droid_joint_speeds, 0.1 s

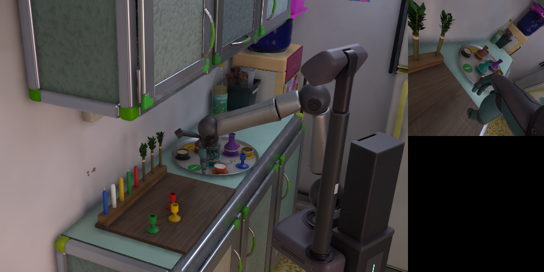R joints -56 14 -13 99 -38 67 99, 447 225 106, 2 0 -100, 77 -64 2, 39, tips 15 20 124, 24 73 125, 6 74 125, -10 40 66, -21 39 59. Torso joints 549. Base. Camera -867 1236 976, 72 -55 -41, -60 -80 3

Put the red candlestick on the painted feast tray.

[-0.26, 0.37, 0.17, -0.49, 0.09, 0.35, 0.27, 0.60, 0.000, 0.000, 0.000, 0.000, 0.000, 0.000, 0.000, 0.000, 0.000, 0.000, 0.000, 0.000, 0.000, 0.000, 0.000, 0.000, 0.000, 0.000, 0.00]
